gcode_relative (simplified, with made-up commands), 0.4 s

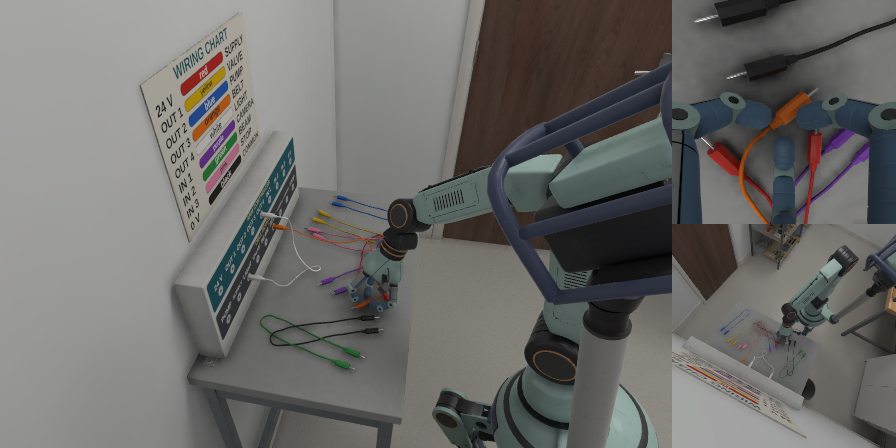R 388 26 15, 26 29 -92, 95 -23 19, 22, tips 0 -19 133, 16 10 133, -17 10 133. Base. Camera 131 664 829, 35 -68 -64, -89 -45 -2

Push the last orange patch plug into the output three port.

G91 G1 X0.9 Y1.4 Z-15.6 A0.0 B0.0 C0.0 S12.7
M100 (thumb) 0.0 4.8 -0.3
M100 (index) -3.8 -3.0 0.0
M100 (middle) 4.4 -2.6 0.0
